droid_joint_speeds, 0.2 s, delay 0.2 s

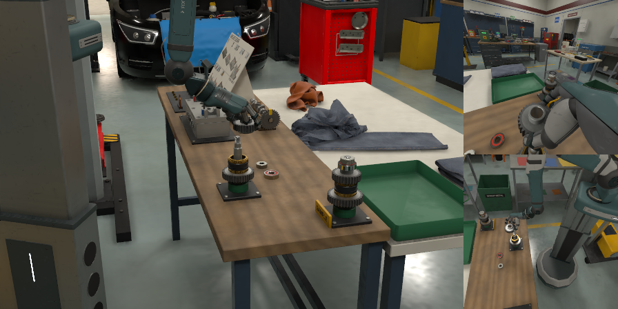R joints 73 62 124 -57 50, 240 -452 215, 55 -21 -81, -34 -94 1, 42, tips 14 10 125, 16 88 126, 6 45 63. Torso joints 974. Base. Camera -1202 -833 698, 90 26 -36, 27 -96 -2

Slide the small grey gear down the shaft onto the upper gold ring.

[0.00, 0.01, 0.02, -0.03, 0.00, 0.73, 0.000, 0.000, 0.000, 0.000, 0.000, 0.000, 0.000, 0.000, 0.000, 0.000, 0.000, 0.000, 0.00]
